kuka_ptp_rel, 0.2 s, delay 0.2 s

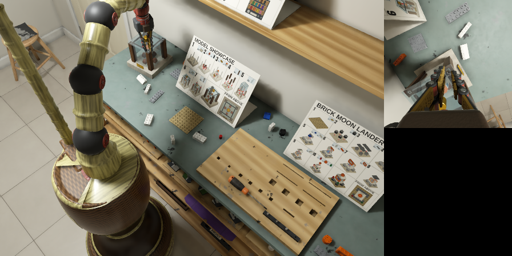R joints -41 28 23 68 0 61 143, 559 455 189, 1 0 -100, -98 20 -1, 15. Torso joints 216. Base. Camera -65 -753 1298, 35 47 -81, 79 -61 -1

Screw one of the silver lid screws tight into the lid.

PTP_REL {A1 -0.03, A2 -0.33, A3 0.13, A4 0.37, A5 0.11, A6 -0.25, A7 -17.84}
GRIP(14.3)
